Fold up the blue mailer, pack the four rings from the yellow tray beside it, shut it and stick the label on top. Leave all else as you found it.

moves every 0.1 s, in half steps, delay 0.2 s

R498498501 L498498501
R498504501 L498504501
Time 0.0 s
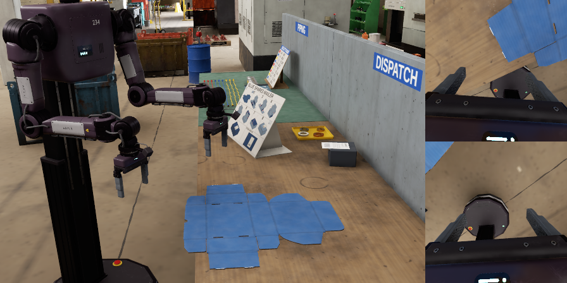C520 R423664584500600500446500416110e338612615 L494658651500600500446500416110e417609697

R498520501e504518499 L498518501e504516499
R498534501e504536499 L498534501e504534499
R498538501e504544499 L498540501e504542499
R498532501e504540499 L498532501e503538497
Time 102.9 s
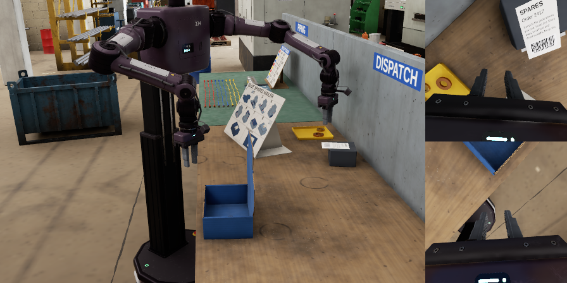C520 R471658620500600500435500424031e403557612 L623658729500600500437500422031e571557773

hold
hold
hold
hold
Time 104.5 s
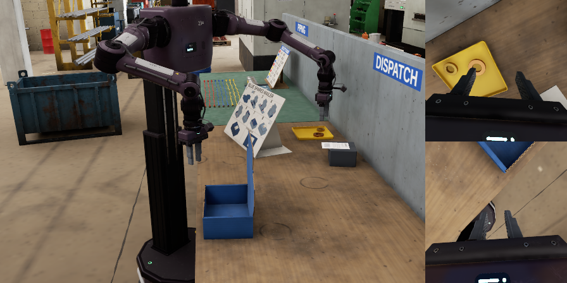C520 R474658623500600500435500424031e407557617 L629665770500600500453500412073e570558798

L505542588500486500500
L504558569500490500500
L501558538e503538463
L498548511e501530463
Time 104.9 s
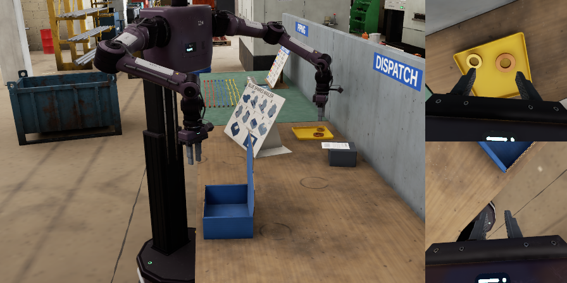C520 R474658624500600500435500424031e407557617 L631673791499600499463499407073e568562802

L497524497e499522475
L496506500
hold
L496496500
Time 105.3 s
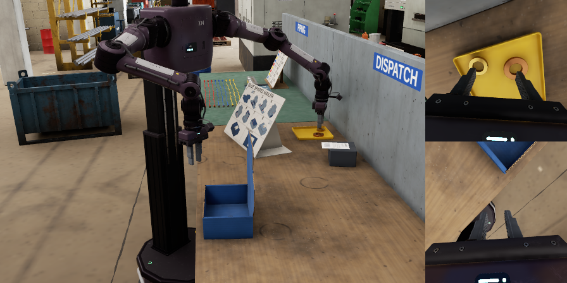C520 R474658623500600500435500424031e407557617 L631682794499600500464499407073e568568796

hold
hold
hold
hold
hold
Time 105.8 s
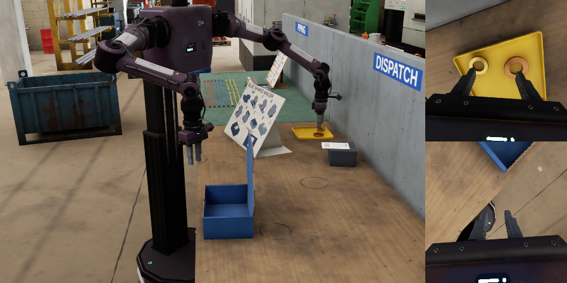C520 R474658623500600500435500424031e407557617 L631682794500600500464499407073e568569796

L495496498
hold
hold
hold
L497510497
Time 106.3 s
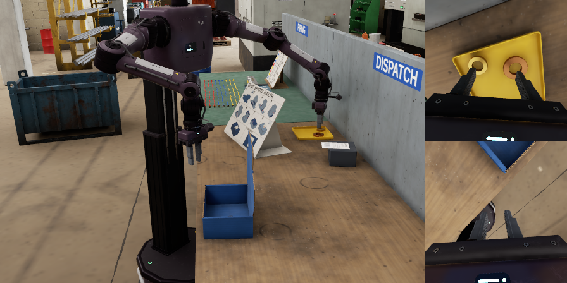C520 R474658623500600500435500424031e407557617 L631682794500600500464500407073e568568796

L496522495501500497500
L494526496
L496524500
L497518499
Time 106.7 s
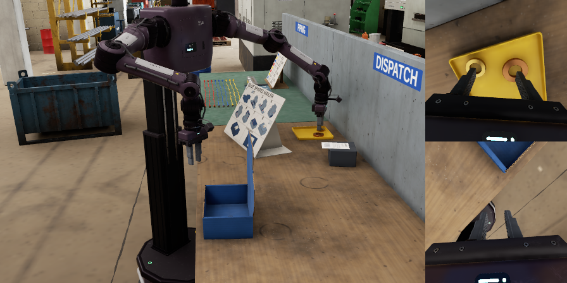C520 R474658623500600500435500424031e407557617 L631685793500600500464500407073e568570794

L496512501
L496510501
L496510500
L496506500
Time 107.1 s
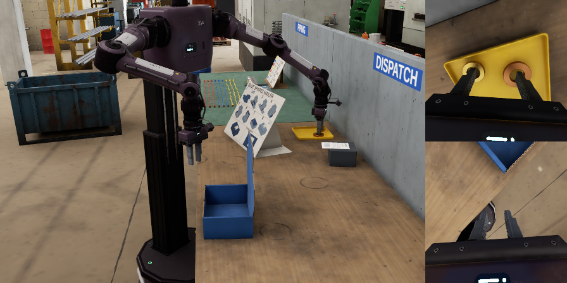C520 R474658623500600500435500424031e407557617 L631689793500600500464500407073e567575790

L496500500
hold
hold
hold
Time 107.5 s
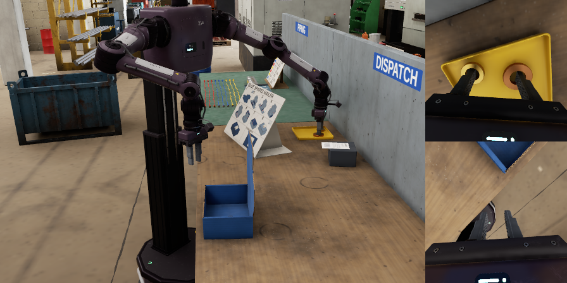C520 R474658623500600500435500424031e407557617 L631691793501600500464500407073e567577788

hold
hold
L494498502
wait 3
L496498501500500500460
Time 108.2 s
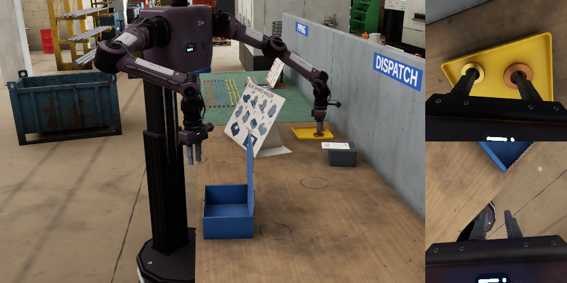C520 R474658623500600500435500424031e407557617 L631691793501600500464500407073e567577788

L496498501500500500460
L496498500500500500460
hold
hold
L495498498500500500460
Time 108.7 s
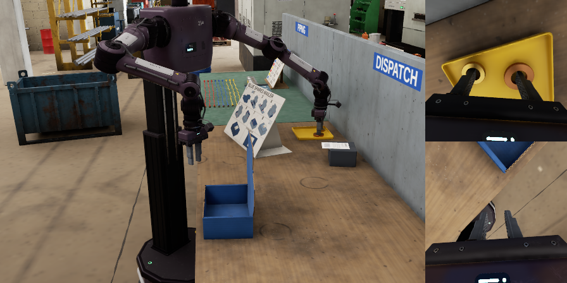C520 R474658623500600500435500424031e407557617 L631691793500600500464500407073e567578787

L496498500500500500460
L496498500500500500467
hold
L496492501
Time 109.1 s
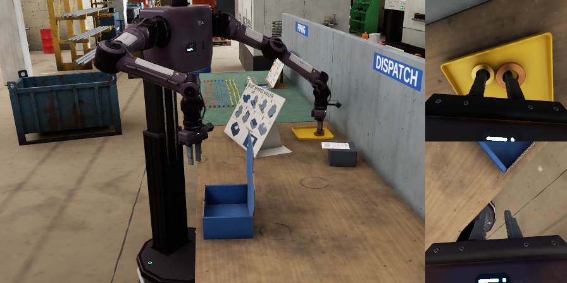C520 R474658623500600500435500424031e407557617 L631692793500600500464500407031e567578786

L496470501
L496442500
L495414498
L493400486
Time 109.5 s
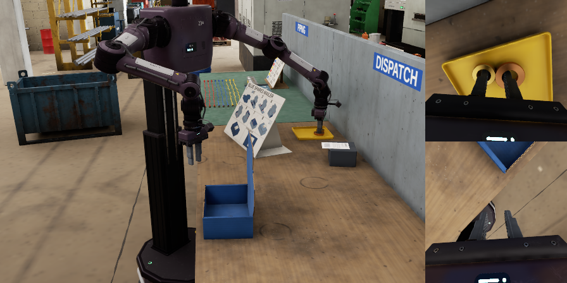C520 R474658623500600500435500424031e407557617 L631689793500600500464500407028e567576789

L489410457498504501500
L486430426500508500500e507460508
L486458405500512500500
L487478396500514500500
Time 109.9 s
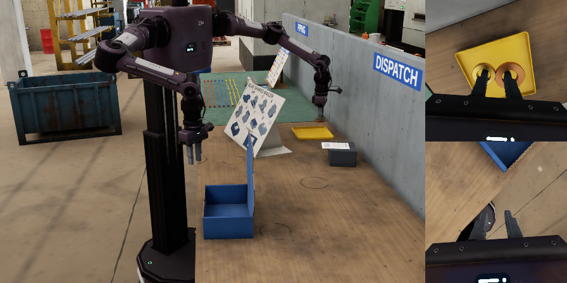C520 R474658624500600500435500424031e407557617 L630671789501600500463500407028e567561804

L484488393500514500500
L482488394500512500500
L481488396500512500500
L483486395498514501500
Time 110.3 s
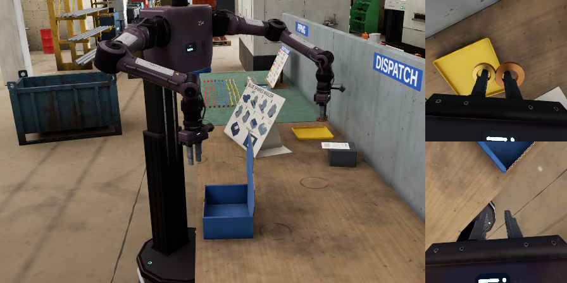C520 R474658623500600500435500424031e407557617 L627665767501600500454501411028e570558799

L483488395500514500500
L482490394500512500500e511502421
L478490395500512500500
L477488396500514500500
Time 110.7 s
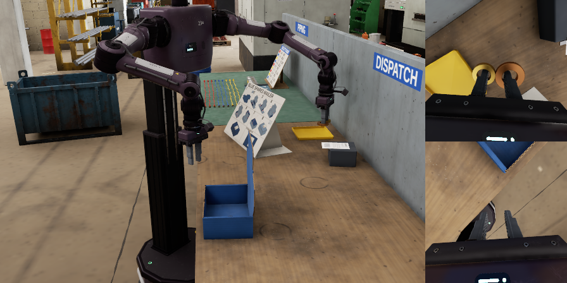C520 R474658623500600500435500424031e407557617 L624663743501600500445501416028e573560786

L467490399500514500500
L460490402499514498500
L451492407497516499500
L443492410498518501500
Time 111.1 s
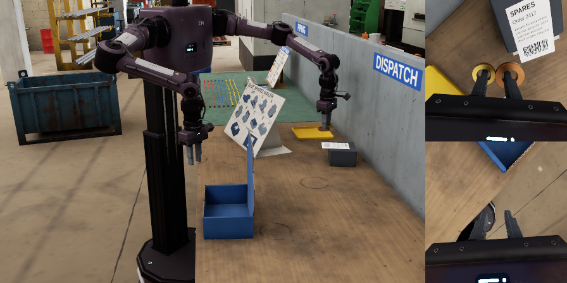C520 R474658623500600500435500424031e407557617 L619661720500600501437501422028e574560770

L435494415500518500500e489500436
L430496419500518500500e487498441
L424496428500518500500e486502445
L416496435500518500500
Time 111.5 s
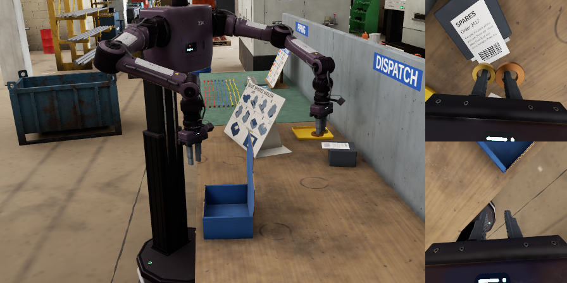C520 R474658623500600500435500424031e407557617 L605660697501600500426501432028e571561755

L409498448500520500500
L402498466500520500500
L397498487498520501500
L394498507499522503500
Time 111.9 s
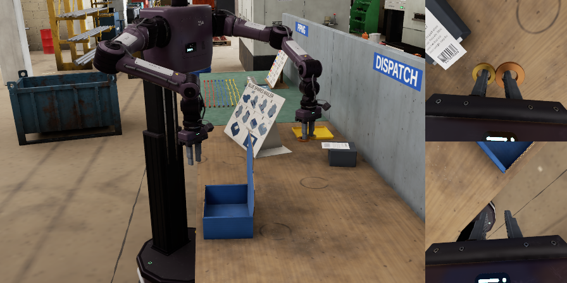C520 R474658623500600500435500424031e407557617 L586660683501600500417501444028e569562749

L396498525501520502500e504502518
L400496535500520500500e505498513
L403498538500518500500
L410498533501516502500
